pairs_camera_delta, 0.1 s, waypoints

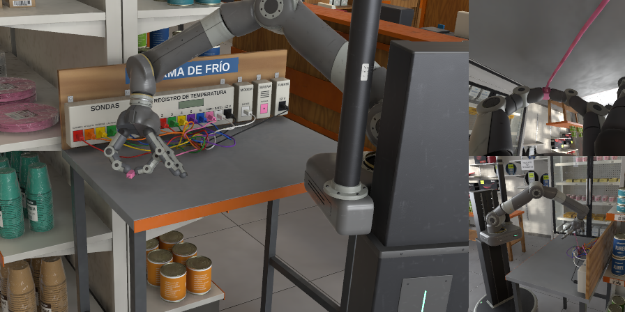R -261 45 1637, -10 98 -15, 98 7 -16, 8, tips 0 -18 157, 30 125 156, 0 14 159, -30 122 159. Camera 687, 4 -93 -36

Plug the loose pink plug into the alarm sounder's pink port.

position x=+3 y=-1 z=+0 rotation rx=+0.0 ry=-0.7 rz=-0.3 grip=-8 thumb thumb_x=+0 thumb_y=+22 thumb_z=-15 index index_x=+0 index_y=-1 index_z=+1 middle middle_x=+0 middle_y=-34 middle_z=-25 ring ring_x=+0 ring_y=+5 ring_z=-5
